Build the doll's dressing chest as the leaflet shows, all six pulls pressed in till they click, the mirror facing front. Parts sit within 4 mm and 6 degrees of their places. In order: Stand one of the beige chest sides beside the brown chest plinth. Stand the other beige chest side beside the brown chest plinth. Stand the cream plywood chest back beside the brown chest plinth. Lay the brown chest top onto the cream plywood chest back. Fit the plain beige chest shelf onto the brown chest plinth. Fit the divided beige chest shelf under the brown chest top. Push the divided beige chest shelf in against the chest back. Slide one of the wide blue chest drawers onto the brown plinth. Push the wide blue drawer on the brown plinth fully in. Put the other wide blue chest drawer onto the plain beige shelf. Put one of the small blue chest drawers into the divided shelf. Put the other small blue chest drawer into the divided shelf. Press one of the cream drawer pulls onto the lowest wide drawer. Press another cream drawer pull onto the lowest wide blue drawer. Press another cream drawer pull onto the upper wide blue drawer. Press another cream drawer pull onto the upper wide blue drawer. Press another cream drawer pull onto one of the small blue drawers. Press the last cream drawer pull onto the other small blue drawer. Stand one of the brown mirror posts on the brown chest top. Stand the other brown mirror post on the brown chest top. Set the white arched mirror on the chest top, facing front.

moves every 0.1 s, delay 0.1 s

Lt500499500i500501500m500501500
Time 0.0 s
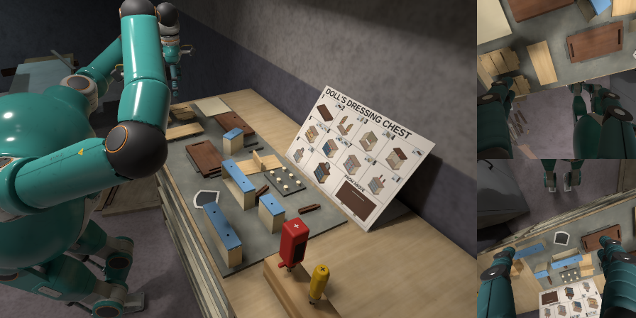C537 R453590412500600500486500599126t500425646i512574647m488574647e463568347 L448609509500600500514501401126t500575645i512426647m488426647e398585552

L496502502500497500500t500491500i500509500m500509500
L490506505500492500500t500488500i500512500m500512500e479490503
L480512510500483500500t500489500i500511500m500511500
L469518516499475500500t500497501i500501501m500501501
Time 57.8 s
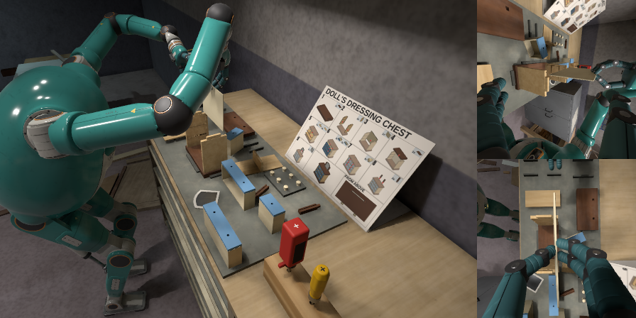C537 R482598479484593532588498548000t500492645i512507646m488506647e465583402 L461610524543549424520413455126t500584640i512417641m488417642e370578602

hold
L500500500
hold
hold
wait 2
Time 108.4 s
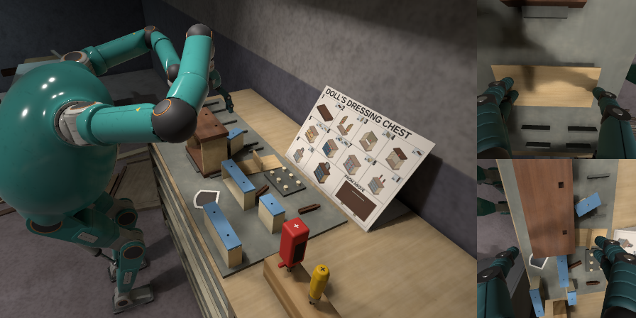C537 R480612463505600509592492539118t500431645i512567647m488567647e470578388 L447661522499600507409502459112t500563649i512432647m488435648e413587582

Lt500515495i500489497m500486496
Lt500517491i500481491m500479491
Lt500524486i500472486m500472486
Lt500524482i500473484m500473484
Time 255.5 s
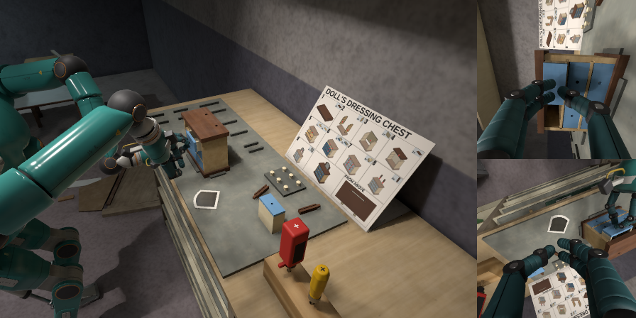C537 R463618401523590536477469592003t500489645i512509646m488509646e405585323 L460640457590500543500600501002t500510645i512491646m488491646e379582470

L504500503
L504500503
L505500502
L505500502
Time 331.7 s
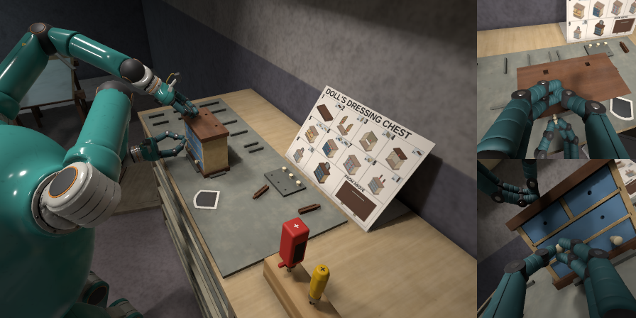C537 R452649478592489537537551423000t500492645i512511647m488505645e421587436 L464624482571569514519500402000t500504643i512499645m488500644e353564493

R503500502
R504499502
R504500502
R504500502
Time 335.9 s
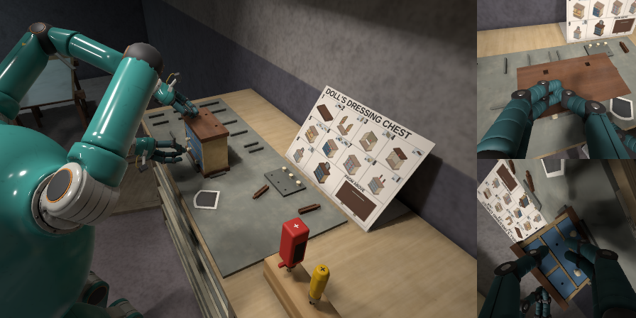C537 R455644450584545530446572544024t500479645i512520647m488520647e453559421 L464624482571569514519500402000t500503643i512499645m488500644e353564493

R505499493525521523500e531494482
R505499493524522522500e531495481
R505500492523523521500
R505500492522524521500
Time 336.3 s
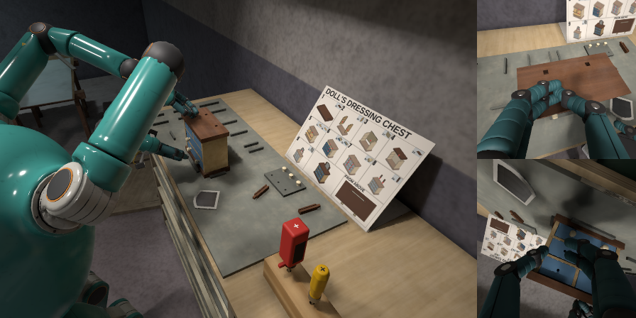C537 R456644447575562525449530581024t500479645i512520647m488520647e466557413 L464624482571569514519500402000t500503643i512499645m488500644e353564493

R505500493520526520500
R505499493519527520500
R505499493519528519500e526501476
R505500492517530519500e523501476
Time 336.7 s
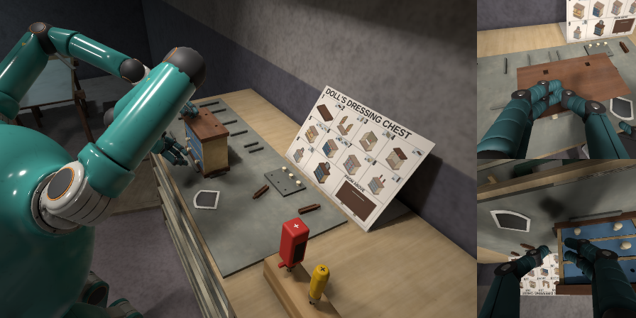C537 R458644443562576519481491598024t500479645i512520647m488520647e479558404 L464624482571569514519500402000t500503643i512499645m488500644e353564493

R505500492516531518500
R505500493515531517500
R505500493513532517500 L500500500
R505500493511533517500e517504477
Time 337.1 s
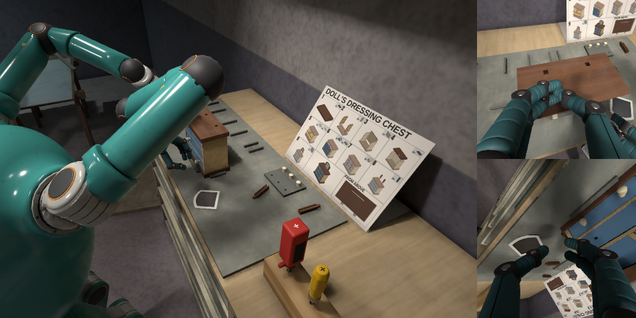C537 R460644440548587513531470590024t500479645i512520647m488520647e488560394 L464624482571569514519500402000t500503643i512499645m488500644e353564493

R505500493510534516500 L500501500
R505500493509535515500
R505500493507536514500
R505500493505536514500
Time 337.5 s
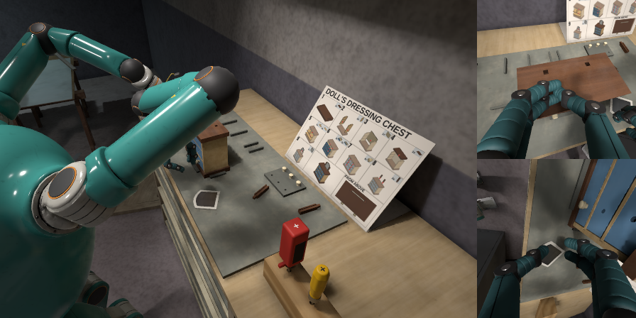C537 R461644436531595506577472557024t500479645i512520647m488520647e494563384 L464624482571569514519500402000t500503643i512499645m488500644e353564493

R509500494504536513500e511505479
R517501496503535513500e512506475
R530502501503530511500e513511474
R547504508502520507500e512514478
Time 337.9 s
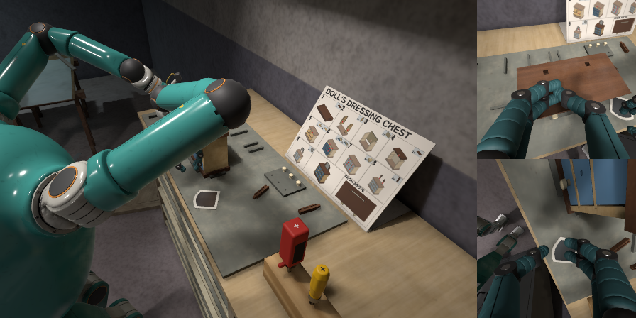C537 R466644434513599500599487508024t500479645i512520647m488520647e500566374 L464624482571569514519500402000t500503643i512499645m488500644e353564493

R559505514501511504500e509513485
R565505517e506511494
R566504518
R566505519
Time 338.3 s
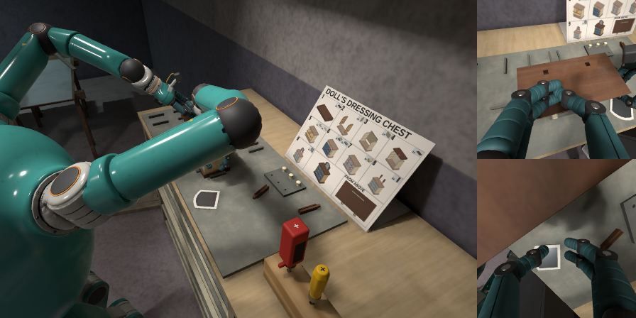C537 R491646441506600499600494493024t500479645i512520647m488520647e503571370 L464624482571569514519501402000t500503643i512499645m488500644e353564493

R565505519
R566505519
R564505519
R561505518e495515530
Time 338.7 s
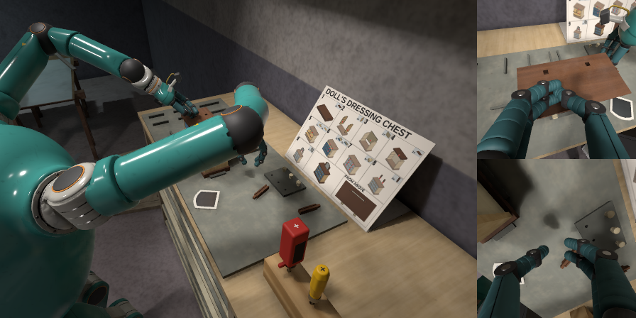C537 R519648449506600500600494493024t500479645i512520647m488520647e504578378 L464624482571569514519501402000t500503643i512499645m488500644e353564493

R553506516
R541508513
R526513509 L500500500
R512516505
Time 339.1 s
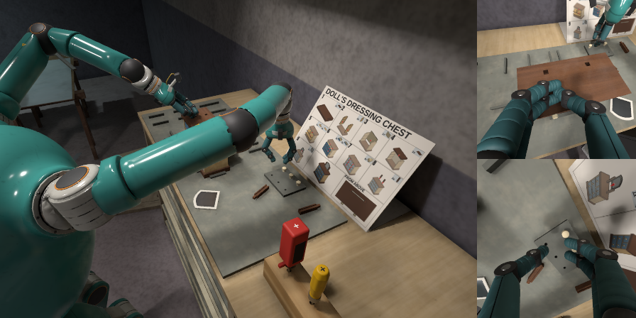C537 R540652455505600500600495493024t500479645i512520647m488520647e501586390 L464624482571569514519500402000t500503643i512499645m488501644e353564493

R503514502500500499500
R500507501
hold
hold
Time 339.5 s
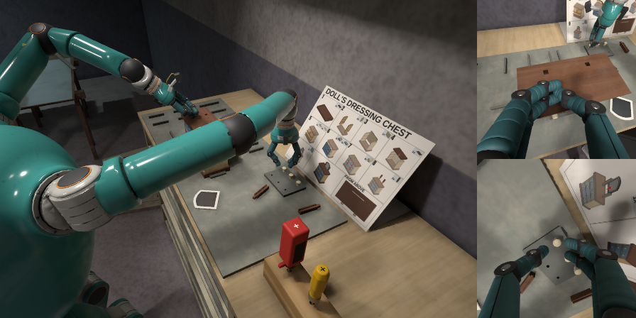C537 R542656455506600500600494493024t500479645i512520647m488520647e501589391 L464624482571570514519500402000t500503643i512499645m488500644e353564493

L500501500
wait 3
R500506500
R499511500
R499514500
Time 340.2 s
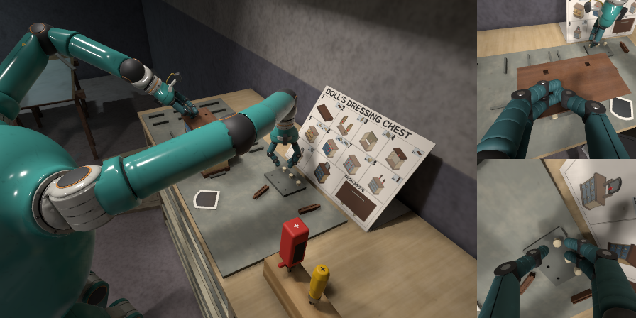C537 R542658455506600500600494493024t500479645i512520647m488520647e501590391 L464624482571569514519500402000t500503643i512499645m488500644e353564493

R500512501
R500508500
hold
hold
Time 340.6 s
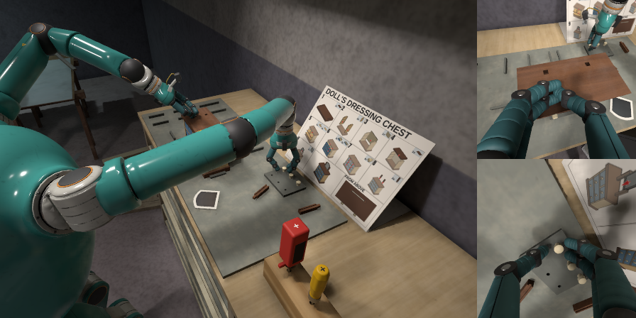C537 R542662455506600500600494493024t500480645i512520647m488520647e501591391 L464624482571569514519500402000t500503643i512499645m488501644e353564493

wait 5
Rt500504500i500496500m500495500
Rt500505500i500495500m500494500
Rt500505500i500495500m500494500
Rt500505500i500495500m500494500
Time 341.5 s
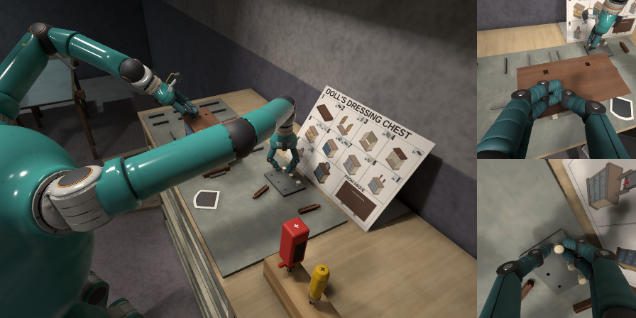C537 R542662455506600500600494493015t500484645i512516647m488515647e501591391 L464624482571569514519500402000t500503643i512499645m488501644e353564493

Rt500505500i500495500m500494500
Rt500505500i500495500m500494500
Rt500505500i500495500m500494500
Rt500501499i500499499m500498499
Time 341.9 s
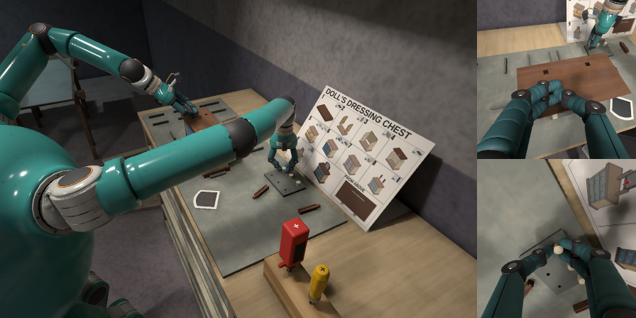C537 R542662455506600500600494493006t500488646i512512647m488510648e501591391 L464624482571569514519500402000t500503643i512499645m488500644e353564493

Rt500504498i500496498m500497498
Rt500507496i500494497m500495497
Rt500509496i500493497m500494497
Rm500495498
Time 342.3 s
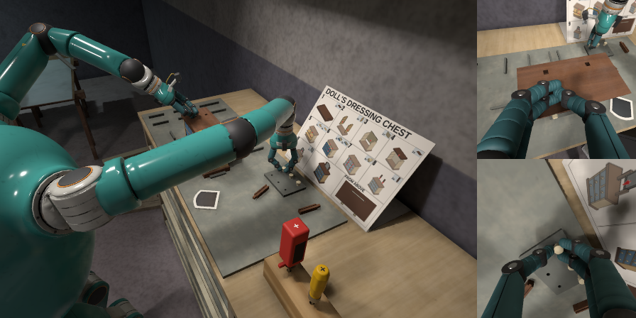C537 R542662455506600500600494493003t500489645i512512646m488507646e501591391 L464624482571569514519500402000t500503643i512499645m488501644e353564493

Ri500492497
Rm500497499
hold
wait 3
R500497500
